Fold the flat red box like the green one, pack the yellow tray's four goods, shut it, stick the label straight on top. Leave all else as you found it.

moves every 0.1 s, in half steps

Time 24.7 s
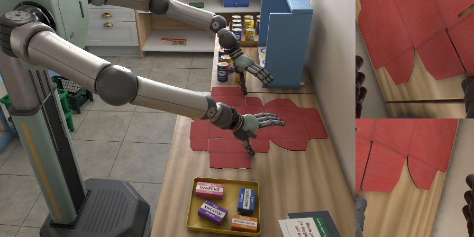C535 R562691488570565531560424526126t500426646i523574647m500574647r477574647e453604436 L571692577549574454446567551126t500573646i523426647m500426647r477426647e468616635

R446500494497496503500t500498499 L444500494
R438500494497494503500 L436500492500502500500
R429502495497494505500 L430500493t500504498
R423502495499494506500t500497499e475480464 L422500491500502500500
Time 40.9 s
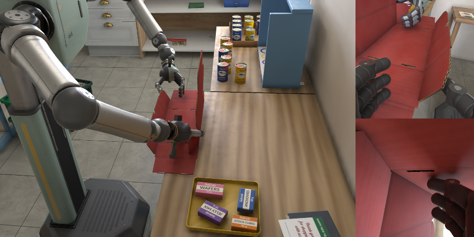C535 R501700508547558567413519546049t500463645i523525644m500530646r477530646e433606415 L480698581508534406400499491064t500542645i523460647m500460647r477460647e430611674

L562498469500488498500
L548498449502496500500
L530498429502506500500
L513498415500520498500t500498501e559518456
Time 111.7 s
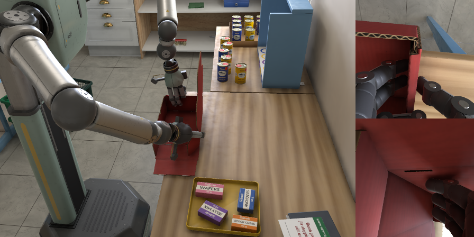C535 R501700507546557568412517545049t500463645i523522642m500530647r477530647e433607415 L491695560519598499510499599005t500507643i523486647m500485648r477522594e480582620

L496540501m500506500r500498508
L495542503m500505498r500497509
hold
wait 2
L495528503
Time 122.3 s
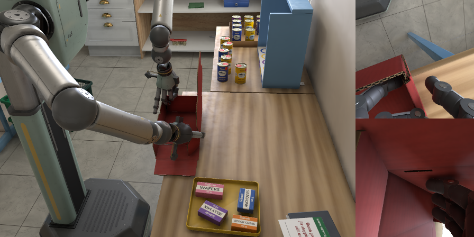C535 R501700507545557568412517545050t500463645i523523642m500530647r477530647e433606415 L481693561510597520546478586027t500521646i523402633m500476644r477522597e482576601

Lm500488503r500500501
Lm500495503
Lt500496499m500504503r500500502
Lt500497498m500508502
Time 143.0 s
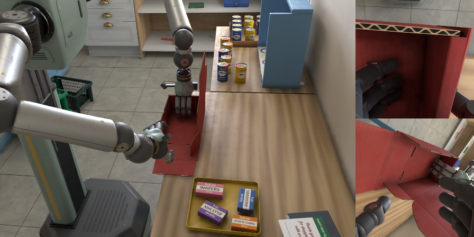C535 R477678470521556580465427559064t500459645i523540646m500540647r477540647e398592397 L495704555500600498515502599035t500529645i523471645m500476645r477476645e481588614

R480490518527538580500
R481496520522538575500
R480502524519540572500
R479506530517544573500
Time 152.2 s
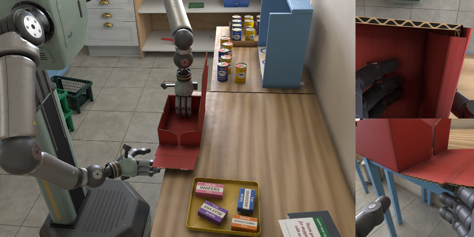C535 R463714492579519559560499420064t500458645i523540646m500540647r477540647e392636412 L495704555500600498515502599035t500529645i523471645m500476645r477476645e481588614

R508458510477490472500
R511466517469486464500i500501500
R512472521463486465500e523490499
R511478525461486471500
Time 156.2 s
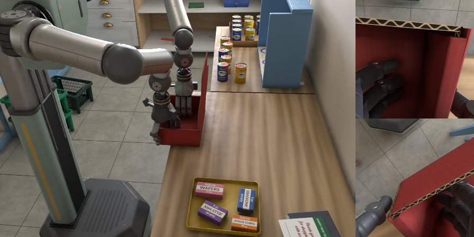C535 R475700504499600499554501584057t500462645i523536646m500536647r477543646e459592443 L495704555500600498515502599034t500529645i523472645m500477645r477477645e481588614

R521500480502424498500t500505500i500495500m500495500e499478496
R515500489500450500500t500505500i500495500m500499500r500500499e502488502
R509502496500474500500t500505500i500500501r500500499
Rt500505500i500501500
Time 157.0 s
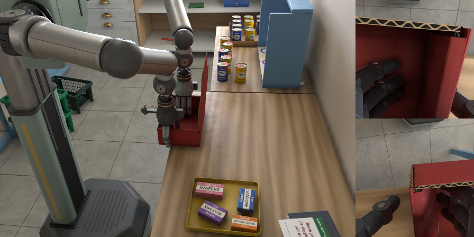C535 R479700501500600500516500599046t500472645i523535647m500536647r477543646e459589442 L495704555500600498515502599034t500529645i523472645m500477645r477477645e481588614

Rt500505500
R500502500t500505500
Rt500505500
Rt500505500
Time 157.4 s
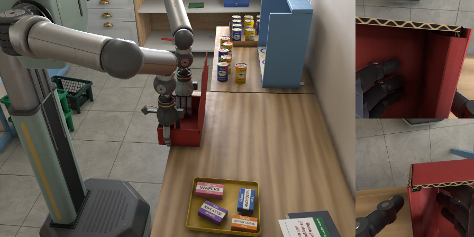C535 R479700502500600500516500599041t500477645i523535647m500536647r477543646e459589442 L495704555500600498515502599034t500529645i523472645m500477645r477477645e481588614

R500500502t500505500
R502500502t500505500
Rt500505500
Rt500505500
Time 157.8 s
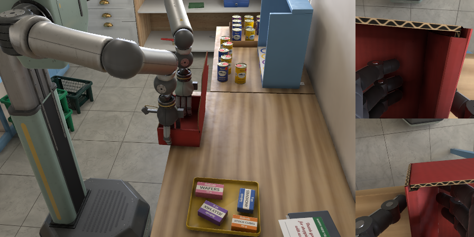C535 R479700502500600500516500599036t500483645i523535647m500536647r477543646e459589443 L495704555500600498515502599034t500529645i523472645m500477645r477477645e481588614

R498500498t500505500
Rt500505500
Rt500505500
Rt500505500i500499500
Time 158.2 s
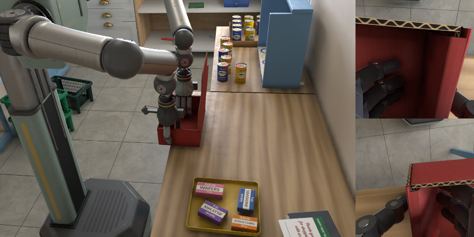C535 R479700502500600500516500599030t500488645i523535647m500536647r477543646e459589443 L495704555500600498515502599034t500529645i523472645m500477645r477477645e481588614

Rt500501500
Rt500511495i500493499m500493499r500493500
Rt500520488i500486497m500486497r500487499
Rt500526483i500482496m500482496r500483498
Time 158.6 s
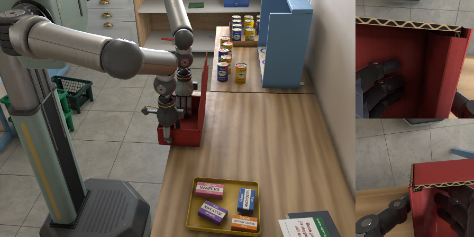C535 R479701501500600500516500599022t500493643i523532646m500532646r477535646e459589443 L495704555500600498515502599034t500529645i523472645m500477645r477477645e481588614

R499498504500498500500t500523485m500486497
Rt500525486i500484497m500484497r500491499
Rt500524486
Rr500493499
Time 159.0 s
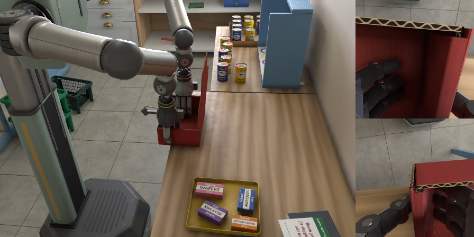C535 R479701501500600500516500599018t500494643i523529646m500529646r477530646e459589442 L495704555500600498515502599034t500529645i523472645m500477645r477477645e481588614

hold
hold
R501496504
R500496498t500524486i500487497m500488497r500495499
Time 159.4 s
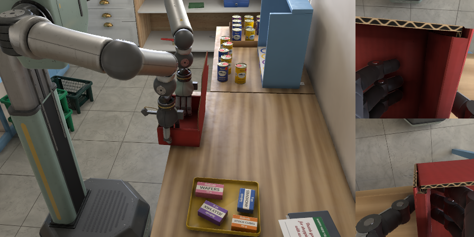C535 R479701500500600500516500599012t500497642i523526646m500526646r477527645e459589442 L495704555500600498515502599034t500529645i523472645m500477645r477478645e481588614

R499496494m500488497r500495499
R498496491i500486497m500487497r500494499
R497496493t500520488i500486497m500486497r500493499 Lt500495499
R499498496i500486497m500487497r500493499
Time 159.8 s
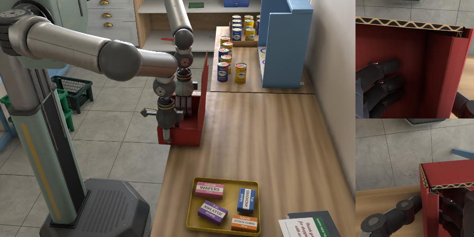C535 R479701499500600500515500599004t500503641i523524646m500524645r477525645e458589440 L495704555500600498515502599034t500529645i523472645m500477645r477477645e481588614

R499502496t500518490i500485496
R499506496m500485496r500492498
R498512498i500484495
R498518498
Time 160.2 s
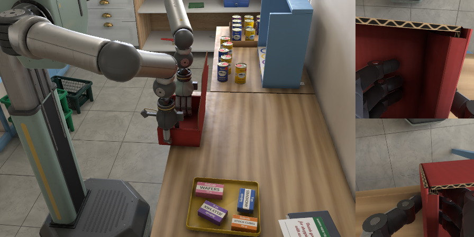C535 R479701499500600501515499599004t500503642i523524646m500524646r477525645e457590440 L495704555500600498515502599034t500529645i523472645m500477645r477477645e481588614

hold
Rt500521486i500486496m500486496r500493498
hold
hold
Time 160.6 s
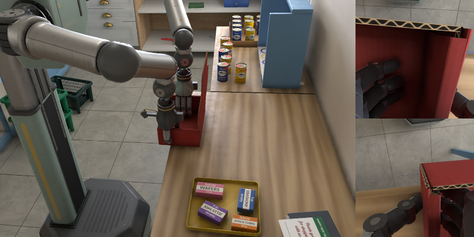C535 R479702499500600501515499599003t500504641i523524646m500525646r477525645e457590440 L495704555500600498514502599034t500529645i523472645m500477645r477477645e481588614

R498520498
R498524498
R498528498
R498532498
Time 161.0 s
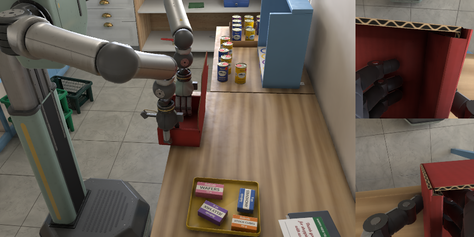C535 R479702498501600502515498599003t500505640i523525646m500525646r477526645e457590439 L495704555500600498514502599034t500529645i523472645m500477645r477477645e481588613

R498532500
R498528500
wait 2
Rt500510494i500492498m500492498r500496499
Rt500499500i500499500m500499500r500499500
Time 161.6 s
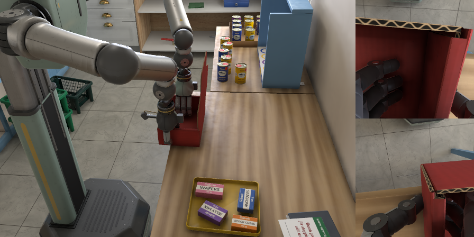C535 R479703498501600502515498599003t500505640i523526646m500526646r477526645e457591439 L495704555500600498514502599034t500529645i523472645m500477645r477477645e481588613

Ri500501500m500501500r500501500
hold
Rt500500499i500502501m500502501r500501500
Rr500502500
Rt500496499i500507501m500507501r500506500
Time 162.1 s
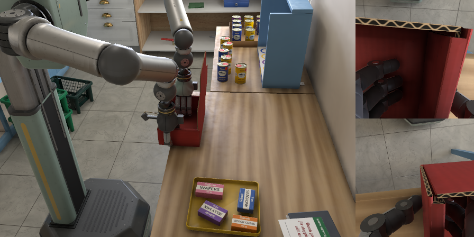C535 R479704499500600501515499599007t500501641i523525645m500526645r477527645e457592440 L495704555500600498515502599034t500529645i523472645m500477645r477477645e481588614

Rt500483502i500513502m500513502r500513501
Rt500474503i500518502m500518502r500517502
Rt500475503i500519502m500519502r500518502
Rt500482502i500518502m500519502r500516502
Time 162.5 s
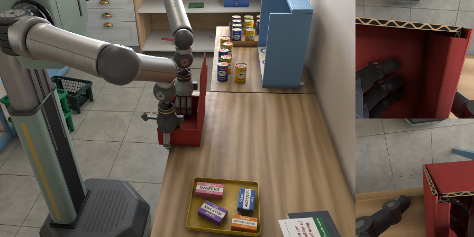C535 R479704498500600501515499599035t500481644i523534645m500534645r477537646e457591440 L495704555500600498515502599034t500529645i523472645m500477645r477477645e481588614

Ri500516502m500516501r500514501
Rt500495501m500513501
R497516505m500510501
R497512505
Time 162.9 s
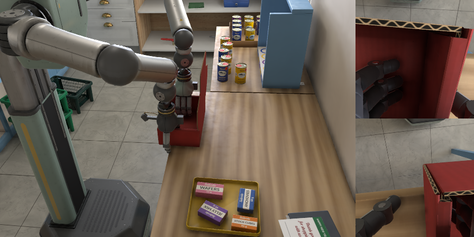C535 R479704498500600502515498599055t500472645i523539646m500544646r477547646e457591439 L495704555500600498515502599034t500529645i523472645m500477645r477477645e481588614

R499502506498502500500m500505501r500502500
R499492506m500503501r500496500
R501482504498500500500m500496500r500491500
R501476504i500494500m500491500r500490500
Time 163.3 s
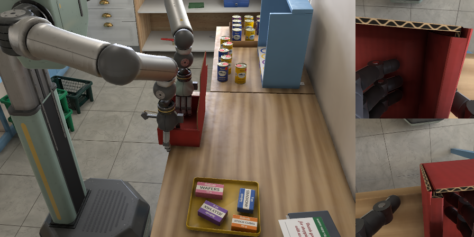C535 R479703498500600502516498599059t500472645i523548647m500548647r477548647e457591439 L495704555500600498515502599034t500529645i523472645m500477645r477477645e481588614

R499478504498500500500i500489499m500490499r500492500
R499478504i500488499m500492499r500494500
R499480506498500502500i500492500m500494500r500496500e509482514
R498480508498500502500i500495500m500496500r500496500e509482514
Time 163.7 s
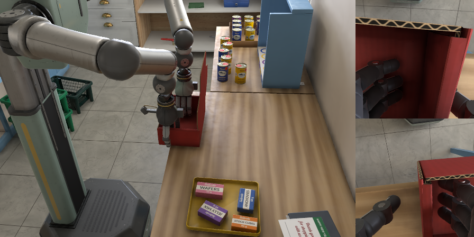C535 R479698499500600501515499599048t500472645i523537647m500537646r477538647e458587440 L495704555500600498515502599034t500529645i523472645m500477645r477477645e481588614

R500480510i500496500m500496500r500497500
R502480511i500496500m500497500r500497500
R502482511m500497500r500497500
R502484511i500497500m500497500r500497500
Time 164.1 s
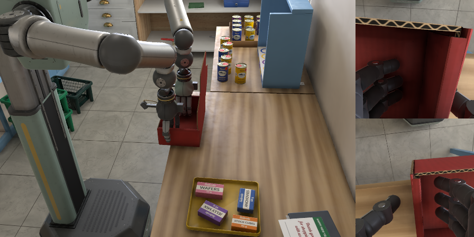C535 R479694501500600500515500599044t500472645i523533647m500534647r477534647e458585441 L495704555500600498515502599034t500529645i523472645m500477645r477477645e481588614

R502486511i500497500m500496500r500497500
R500492508i500497500r500497500
R499496504i500496500m500496500r500496500
Rr500496500
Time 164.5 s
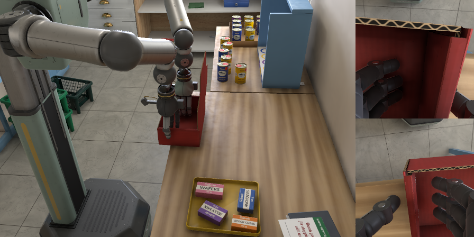C535 R480691503500600500515500599041t500472645i523530647m500530647r477531647e459584442 L495704555500600498515502599034t500529645i523472645m500477645r477477645e481588614

Ri500497500m500497500r500496500
hold
hold
hold
R498500498
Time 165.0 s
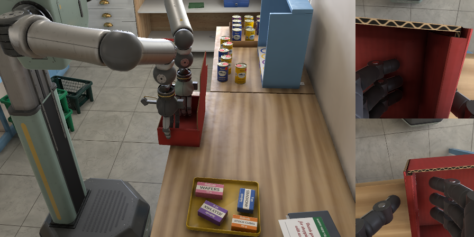C535 R480691503500600500515500599038t500472645i523527647m500527647r477527647e459584442 L495704555500600498515502599034t500529645i523472645m500477645r477477645e481588614

hold
hold
hold
R500484498t500501500i500499500
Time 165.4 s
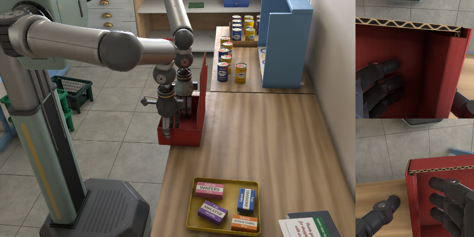C535 R480691503500600500515500599038t500472645i523527647m500527647r477527647e459584442 L495704555500600498515502599034t500529645i523472645m500477645r477477645e481588614

R501468496t500505499i500497500m500498500r500498500
R501462494t500502500i500498500m500499500
R502466492t500503500m500498500
R504474482t500499500m500499500r500499500
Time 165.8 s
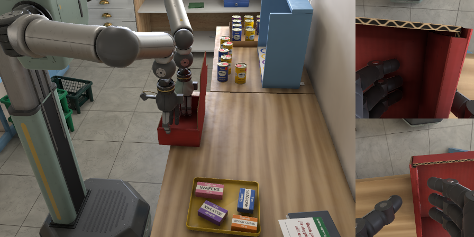C535 R480684501500600500515500599034t500474645i523525647m500526647r477526647e457579440 L495704555500600498515502599034t500529645i523472645m500477645r477477645e481588614

R504482472t500499500
R501492476
R500502482
R500512490
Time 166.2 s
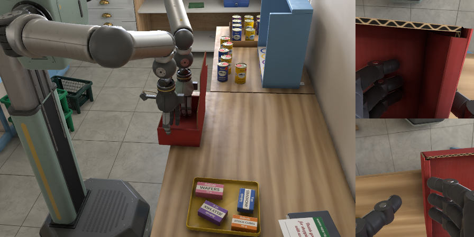C535 R480682496500600500515500599034t500473645i523525647m500525646r477525647e455578436 L495704555500600498515502599034t500529645i523472645m500477645r477477645e481588614

R499516496
R500520500
R500520500
R500522498e505508507
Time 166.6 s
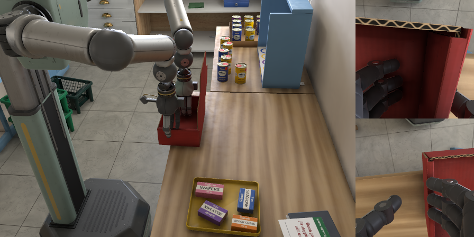C535 R480685496500600500515500599033t500473645i523524646m500524646r477524646e455580436 L495704555500600498515502599034t500529645i523472645m500477645r477477645e481588614

R499528496i500502501
R499530494m500503501
R499530494i500504502m500504502r500504502
Ri500505503m500505503
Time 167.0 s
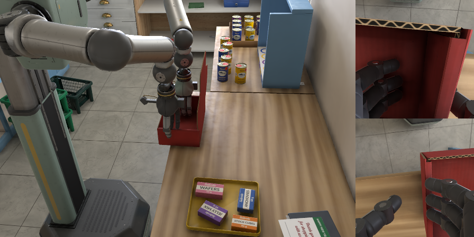C535 R481686497501600502515498599031t500473645i523522644m500522645r477522645e455580435 L495704555500600498514502599034t500529645i523472645m500477645r477477645e481588614

R500530492i500506503r500505503
Ri500507504m500506504r500506503
Rm500507504r500507504
Ri500508504m500507504
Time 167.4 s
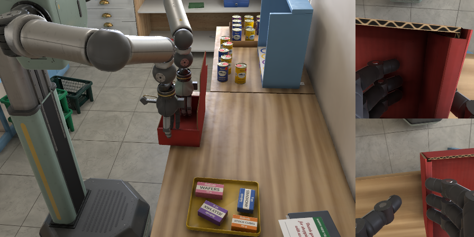C535 R481686497501600503515497599032t500473645i523522645m500523645r477523645e454580435 L495704555500600498514502599034t500529645i523472645m500477645r477477645e481588614

Ri500508504m500508504r500507504
R499528494t500498500i500510504m500510504r500510503 L497514505t500493499i500502501m500501501r500500501
R499512494t500495500i500515503m500514503r500514503 L497506505t500484496i500506500m500505500r500505500
R499494496t500491500i500519502m500519502r500519502 L494496507t500474490i500512498m500511498r500511498
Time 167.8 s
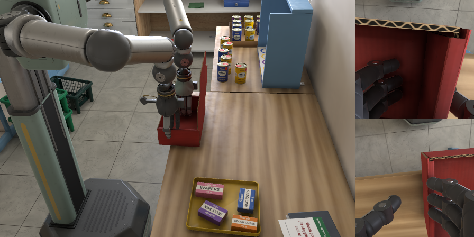C535 R481685496501600503515497599035t500473645i523524647m500525647r477525647e454580434 L495704555500600498514502599034t500528645i523472645m500477645r477477645e481588614

R498476500t500489500i500523500m500522500r500522500 L494486509t500472488i500514497m500513497r500513497
R494460501t500488500i500513499m500514499r500513499 L494474507502502498500t500475489i500513497m500513497r500513497
R487458493t500488500i500506498m500506498r500506498 L494466507t500485494i500511498m500511497r500511497
R483470482t500487500i500503499m500504499r500503499 L494470507t500488496m500512497r500511497
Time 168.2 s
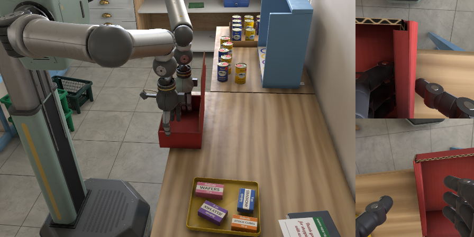C535 R480679495500600500515500599069t500460645i523546647m500546647r477546647e453576434 L495700557500600499515501599004t500507638i523484644m500486644r477487644e481585616

R484474470t500487500i500505499m500506499r500506499 L500482508t500488495i500509498m500513496r500512496
R488474462t500488500i500508500m500508500r500508500 L501494506t500487494i500510497m500514495r500512496
R490470453e469476464 Lt500485493i500510497r500512496e498494498
R489468446 Lm500514495
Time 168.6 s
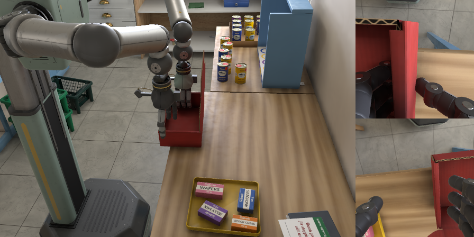C535 R478673487500600500515500599089t500447645i523553647m500553647r477553647e447572427 L495698558500600500515500599003t500508640i523485645m500487645r477488645e480583617

R489464440i500501500 Li500510497r500513496
R487464440
R489470448e461476471 L498498500t500484492i500511496m500515494r500514494
R493476459e471468483
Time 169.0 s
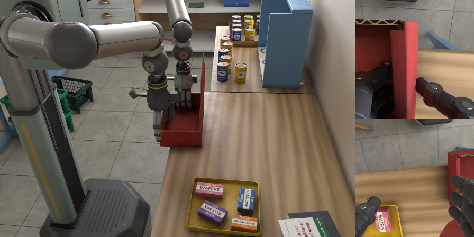C535 R476666474500600500515500599091t500445645i523554647m500554647r477554647e437567418 L495697558500600500515500599003t500508640i523485645m500487646r477488646e481583617

R497486479e485480493
Re498494500
hold
R498500502
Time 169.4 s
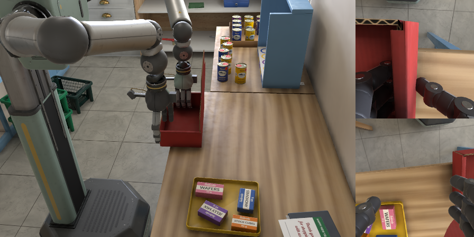C535 R475664471500600500515500599092t500445645i523554647m500554647r477554647e435564416 L495697558500600500515500599003t500508640i523486645m500487646r477488646e481583617

hold
hold
hold
R496498501 L496498501
hold
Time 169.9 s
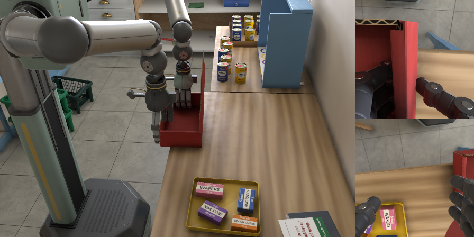C535 R475664471500600500515500599092t500445645i523554647m500554647r477554647e435564416 L495697558500600500515500599003t500508640i523486645m500487646r477488646e481583617

hold
hold
B503499500
B513496500
B526493499
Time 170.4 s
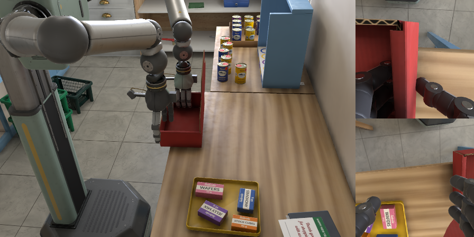C535 R475664471500600500516500599092t500445645i523554647m500554647r477554647e437564415 L495697558500600500515500599003t500508640i523486645m500487646r477488646e483583616

B535491499
B538490499
B533491500
B522494500
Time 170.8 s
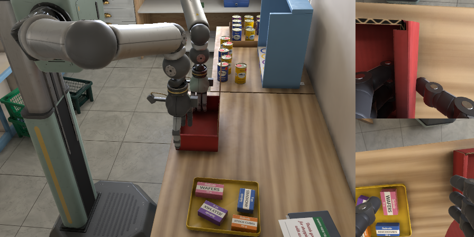C535 R493665464499600500516500599092t500445645i523554647m500554647r477554647e451565410 L512698550499600500516500599003t500508640i523486645m500487646r477488646e497583610

hold
hold
hold
hold
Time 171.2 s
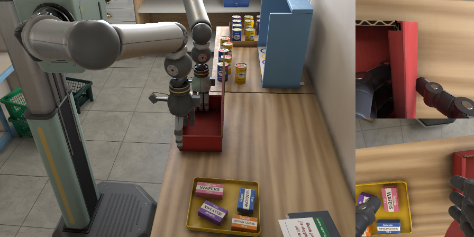C535 R492664464500600500516500599092t500445645i523554647m500554647r477554647e453564409 L512697550501600500515500599003t500508640i523486645m500487646r477489646e499582609

hold
hold
hold
hold
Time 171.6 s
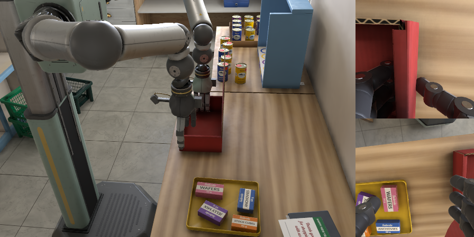C535 R494665464500600500516500599092t500445645i523554647m500554647r477554647e453565409 L513698550500600500515500599003t500508640i523486645m500487646r477488646e499583609

hold
hold
L504506499
L513512497
